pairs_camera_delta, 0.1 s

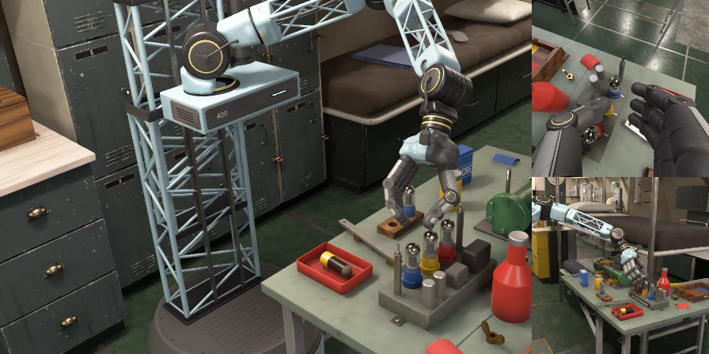R 299 77 1269, -26 95 -17, -88 -16 45, 32, tips 0 -28 175, 30 26 178, 0 27 178, -30 26 178. Camera 826, -9 -89 -45

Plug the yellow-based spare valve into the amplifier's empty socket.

position x=-9 y=-10 z=+9 rotation rx=+4.0 ry=-5.5 rz=-4.8 grip=-10 thumb thumb_x=+0 thumb_y=+7 thumb_z=-2 index index_x=+0 index_y=-3 index_z=-1 middle middle_x=+0 middle_y=-4 middle_z=-1 ring ring_x=+0 ring_y=-3 ring_z=-1
